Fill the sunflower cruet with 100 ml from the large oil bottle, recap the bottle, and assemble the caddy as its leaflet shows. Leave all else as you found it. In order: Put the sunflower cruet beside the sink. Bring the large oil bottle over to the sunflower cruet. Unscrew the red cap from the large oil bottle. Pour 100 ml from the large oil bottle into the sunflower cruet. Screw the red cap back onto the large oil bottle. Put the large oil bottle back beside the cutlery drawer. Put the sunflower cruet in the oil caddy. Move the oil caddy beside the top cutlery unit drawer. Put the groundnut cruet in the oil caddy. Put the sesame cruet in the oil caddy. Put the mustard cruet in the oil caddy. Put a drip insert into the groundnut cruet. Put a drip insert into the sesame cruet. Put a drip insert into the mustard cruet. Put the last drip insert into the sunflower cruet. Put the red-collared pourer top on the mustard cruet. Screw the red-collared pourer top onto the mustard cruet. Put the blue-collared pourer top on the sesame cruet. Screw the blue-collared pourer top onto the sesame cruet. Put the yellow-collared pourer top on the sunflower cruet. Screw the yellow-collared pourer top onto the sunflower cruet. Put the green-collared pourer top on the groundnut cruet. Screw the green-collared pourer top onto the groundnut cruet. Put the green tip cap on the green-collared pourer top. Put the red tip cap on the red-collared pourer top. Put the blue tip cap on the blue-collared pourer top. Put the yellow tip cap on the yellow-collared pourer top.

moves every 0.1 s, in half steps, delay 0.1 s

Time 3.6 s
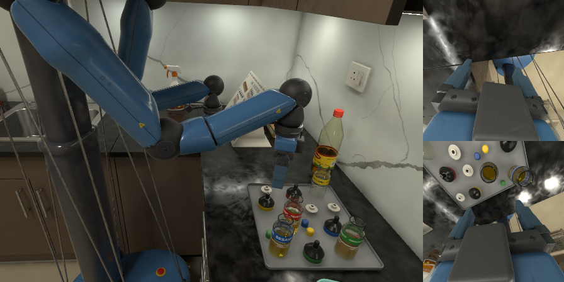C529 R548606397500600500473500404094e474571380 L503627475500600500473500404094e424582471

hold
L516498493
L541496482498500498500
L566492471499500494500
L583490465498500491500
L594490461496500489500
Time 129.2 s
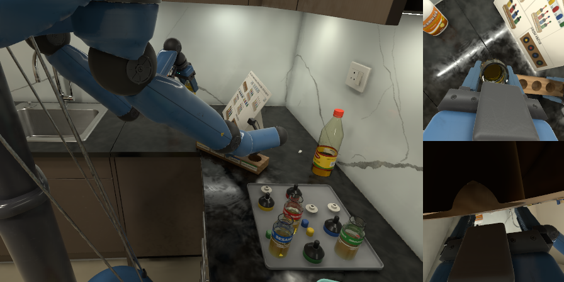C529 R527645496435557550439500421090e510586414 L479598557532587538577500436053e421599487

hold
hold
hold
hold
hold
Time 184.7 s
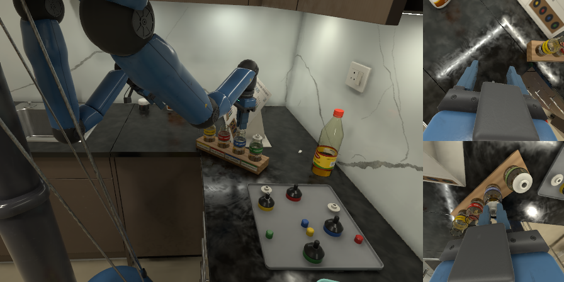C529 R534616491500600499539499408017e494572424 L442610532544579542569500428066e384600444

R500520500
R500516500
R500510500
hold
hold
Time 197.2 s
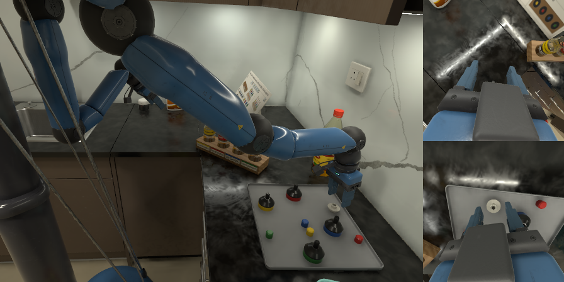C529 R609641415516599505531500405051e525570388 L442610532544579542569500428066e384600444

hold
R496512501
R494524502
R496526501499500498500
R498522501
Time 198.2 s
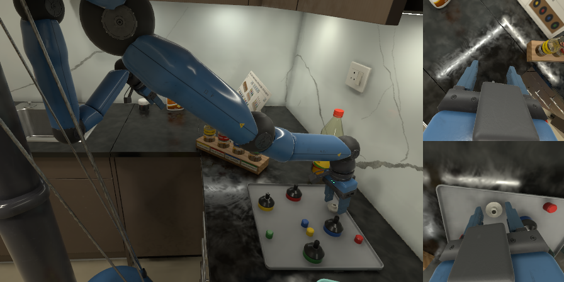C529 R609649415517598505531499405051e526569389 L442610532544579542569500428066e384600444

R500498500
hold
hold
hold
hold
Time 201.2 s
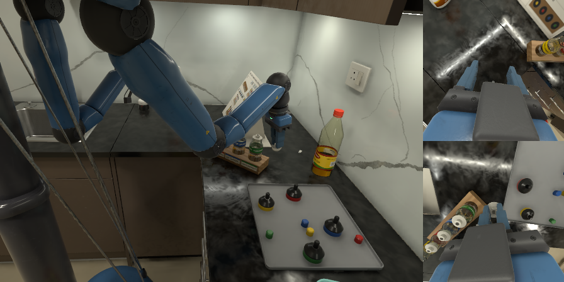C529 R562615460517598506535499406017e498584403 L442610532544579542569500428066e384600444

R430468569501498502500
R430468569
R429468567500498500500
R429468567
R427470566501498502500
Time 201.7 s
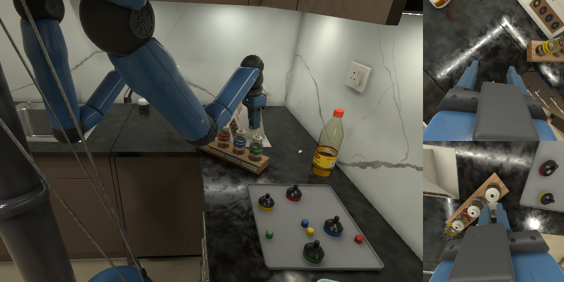C529 R542606479517598506537499407017e492581413 L442610532544579542569500428066e384600444

R427468568501496502500
R429468567
R429468567500498500500
R429468567
R429468567502498499500
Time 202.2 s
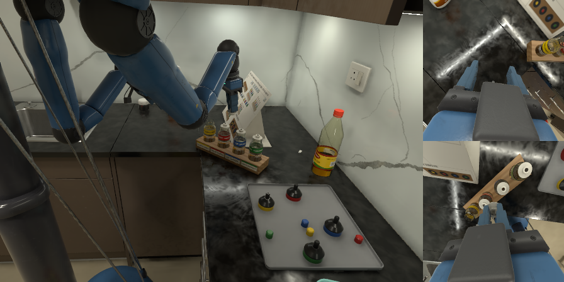C529 R522597498516598506539499408017e486574426 L442610532544579542569500428066e384600444

R429476567
R431492565500498500500
R445526551
R463558535501498502500
R482568516503498501500
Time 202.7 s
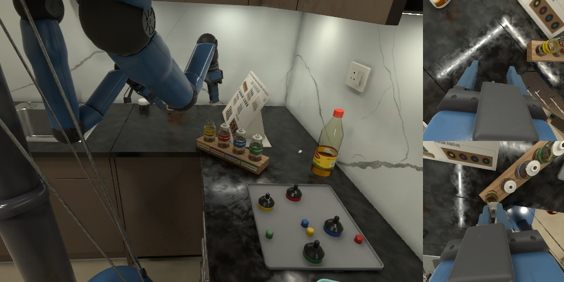C529 R505598515517598506540499408017e478565437 L442610532544579542569500428066e384600444

R495560504
R501544497
R501528497
R501518497
R500510500
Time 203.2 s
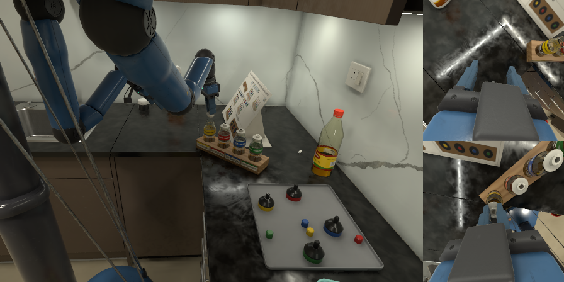C529 R503611516516598507540500409017e476567435 L442610532544579542569500428066e385600444

R500506500
R500502500
hold
hold
hold
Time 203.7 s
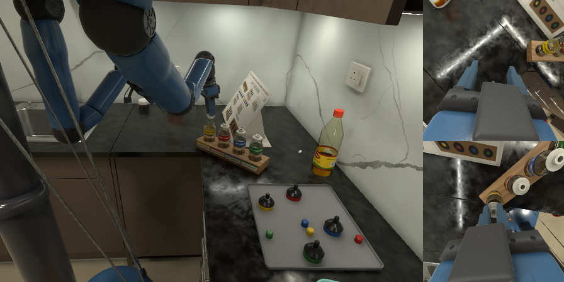C529 R503612516516598507541500409017e476568435 L442610532544579542569500428066e384600444

R499510498
R497520499
R497524499
R499522498500498500500
R501520497
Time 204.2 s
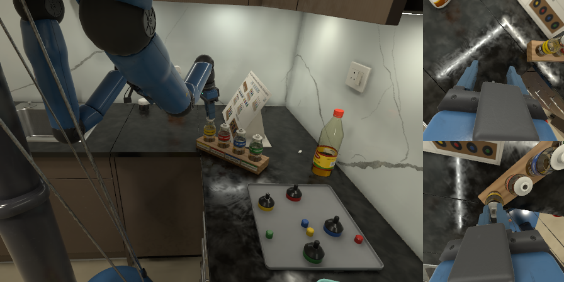C529 R503616516516598507541500409017e476568435 L442610532544579542569500428066e384600444

R500518500
R500510500
hold
hold
R500504500498500501517
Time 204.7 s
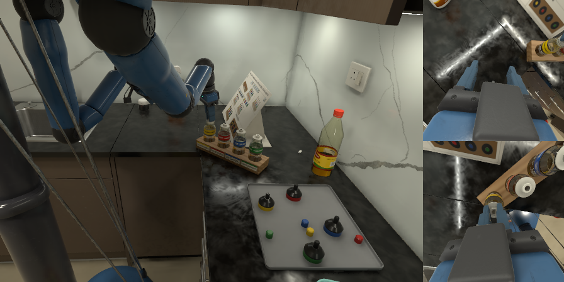C529 R503619516516598507541500409017e476569434 L442610532544579542569500428066e384600444

hold
hold
hold
hold
hold
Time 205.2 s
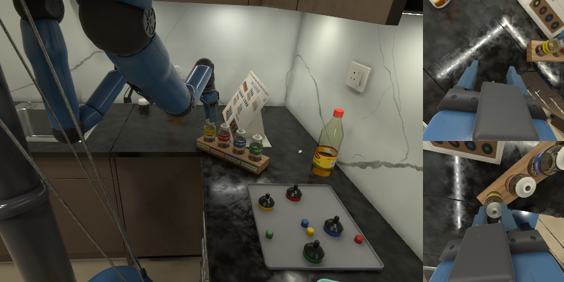C529 R503619516516598507541499409034e476569434 L442610532544579542569500428066e384600444

R499496498
R501472497
R508448491500498500500
R529448467498494501500
R552464441497492503500
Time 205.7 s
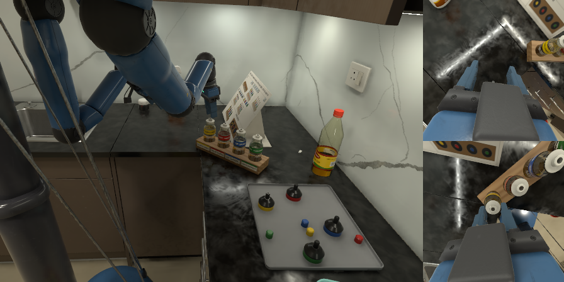C529 R505612514516598507543499410034e476569434 L442610532544579542569500428066e384600444

R565486428497490503500
R569504423497488503500
R571512420497486503500
R571514422495484504511
R569514423495484504500
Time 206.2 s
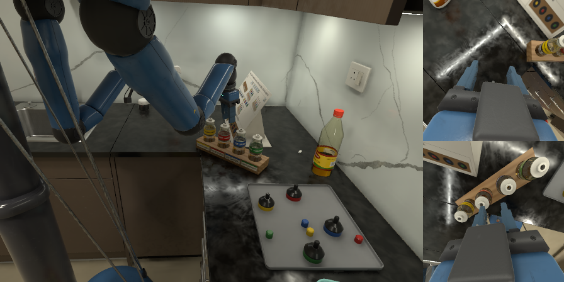C529 R523610494512599506553498415034e484577423 L442610532544579542569500428066e385600444

R568512423497486503521
R567512421495484504500
R569512423495484504510
R569512423497484503500
R569512423497484503510
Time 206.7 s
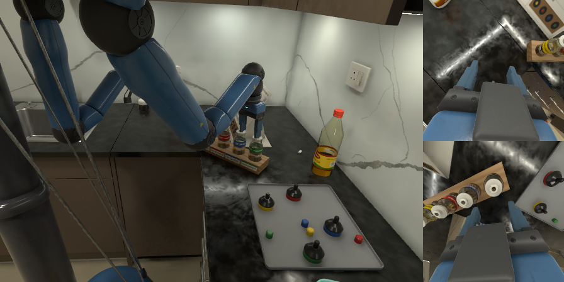C529 R542614472508600504565498424065e492582411 L442610532544579542569500428066e384600444

R569512423497484503500
R568512423497484503509
R568512423497484503500
R569512423497484503500
R569512423497486503500
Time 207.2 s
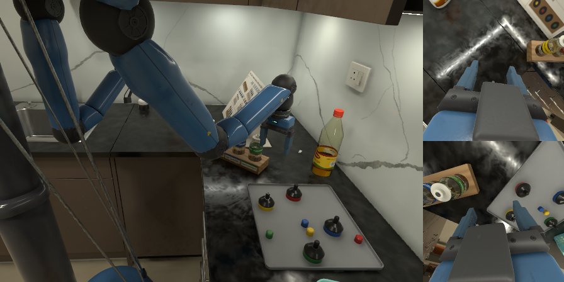C529 R562617450503600502577499436084e500584401 L442610532544579542569500428066e384600444

R566516426497488503500
R559534435496488501500
R548550447498490501500
R531554465498492501500
R513552483498494501500
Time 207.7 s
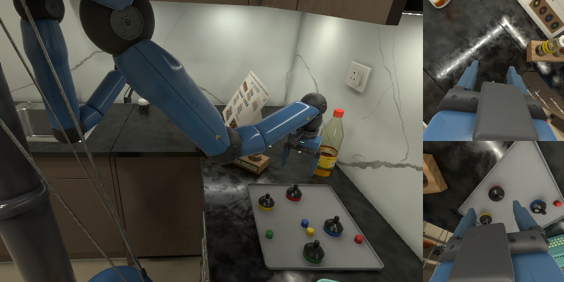C529 R578627432500600500584500445084e508582394 L442610532544579542569500428066e384600444

R504542494500496500500
R500530500
R498518501
R500510500
R500504500
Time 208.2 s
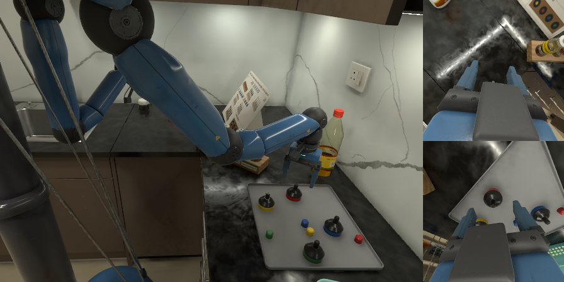C529 R579636431500600500585500448084e509582393 L442610532544579542569500428066e384600444

hold
R500500500
hold
hold
R498520501
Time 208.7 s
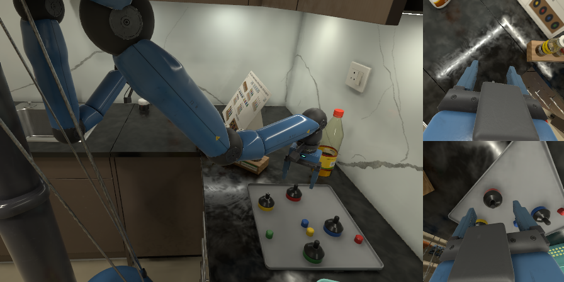C529 R579637431500600500585500447084e509582393 L442610532544579542569500428066e384600444

R499540503
R499548503
R500544500
R500538500
R500530500
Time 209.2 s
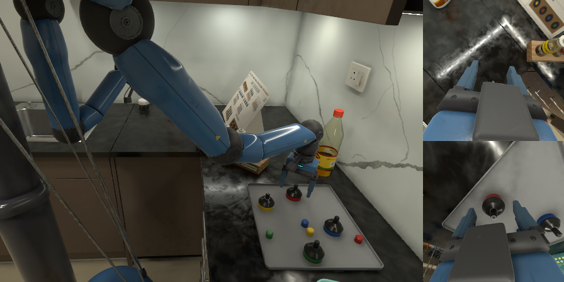C529 R579648431500600500585500447084e509582393 L442610532544579542569500428066e384600444

R500524500
R499518498
R499510498
hold
hold
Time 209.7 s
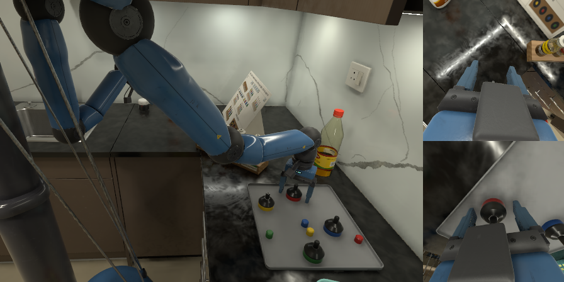C529 R579653431500600500585500447084e509581394 L442610532544579542569500428066e384600444

R498498501500500500465
hold
hold
R500500500
hold
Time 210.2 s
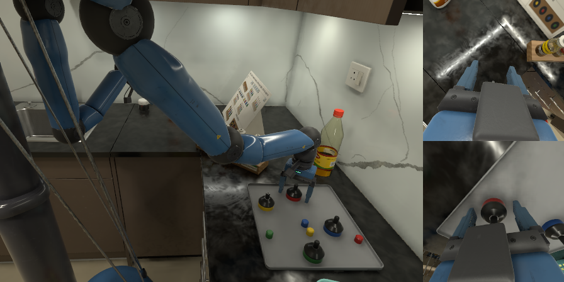C529 R579653431500600500585500447080e509581394 L442610532544579542569500428066e384600444

hold
hold
hold
hold
R500500500500500500494
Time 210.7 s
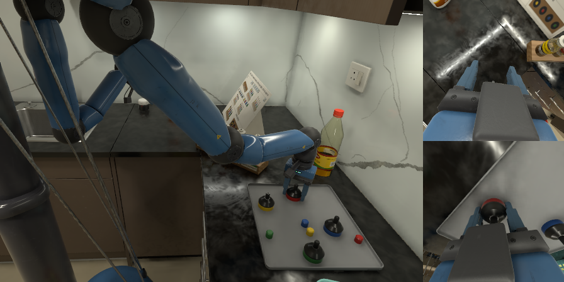C529 R579653431500600500585500447053e509581394 L442610532544579542569500428066e384600444

hold
hold
hold
hold
R500472500501494497500
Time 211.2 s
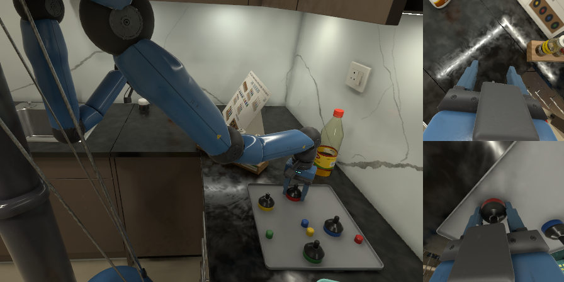C529 R579653431500600500585500447053e509581394 L442610532544579542569500428066e384600444

R502440499503486495500
R503418501505474490500
R501406502504464486500
R496402508504456486500
R489404518502450487500
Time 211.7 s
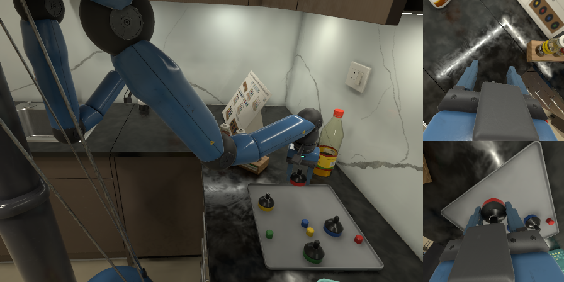C529 R579633432509600504595493468053e505585391 L442610532544579542569500428066e385600444

R475418540501444485500
R458436558501442485500
R443458571500440487500
R437474577498438488500
R435482578496436489500
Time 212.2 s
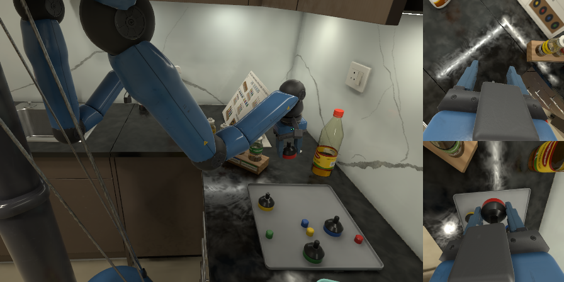C529 R567615448518597513594479528053e497588395 L442610532544579542569500428066e384600444

R435484578495436491500
R435484578494436494500
R434484576492436494500
R434484576491436497500
R432484577489438499500
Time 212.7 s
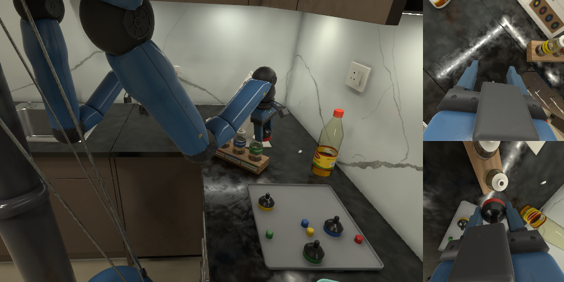C529 R548611470515598517557478579053e492586405 L442610532544579542569500428066e384600444

R432484575489440499500
R432484575488440502500
R433484572486444502500
R433486572486448502500
R436490569487454504500
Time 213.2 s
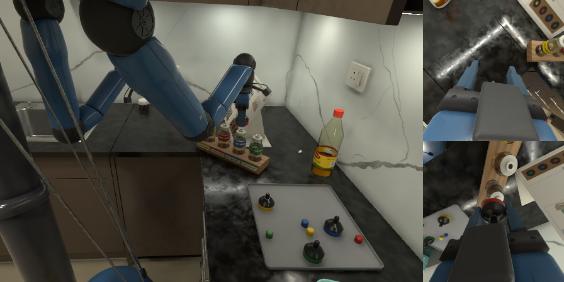C529 R531607489507599510511489599053e490579417 L442610532544579542569500428066e384600444

R441496563489460506500
R453510549491468505500
R467522534492476502500
R482526516494486502500
R496522506
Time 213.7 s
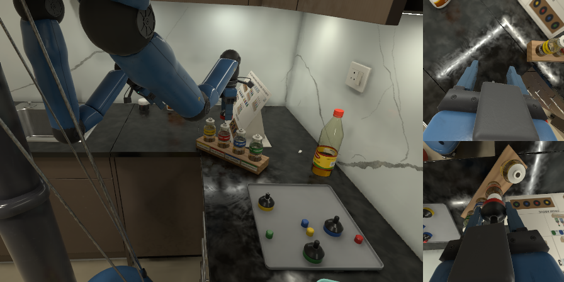C529 R518610503501600501479499598053e487569430 L442610532544579542569500428066e384600444

R500516500499498503500
R500510500
R500504500
R500502500
hold
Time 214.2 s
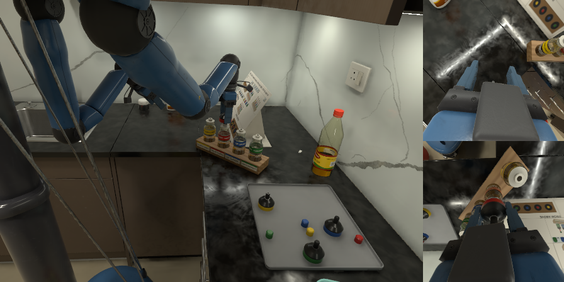C529 R518613503500600500478500597053e487568431 L442610532544579542569500428066e384600444

hold
hold
R500506500 L522506484503500497500
R500516500 L546514468505498496500
R499522498 L565520454508496493500
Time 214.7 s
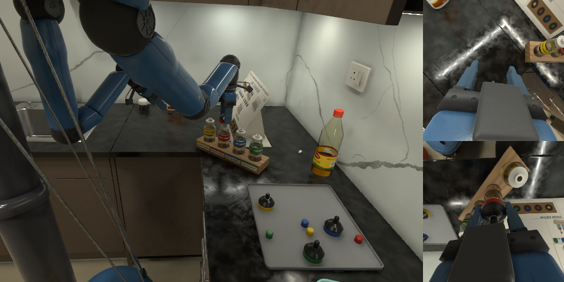C529 R518614503500600500478500598053e487569431 L445612530545578544570500428066e384600443

R499522498 L576522448513496489500
R500520500501498497500 L581522446517496486500
R500518500 L581522446518494484500
R500516500500500500500 L581524446519494481500
R500512500500508500500 L583524446521494481497
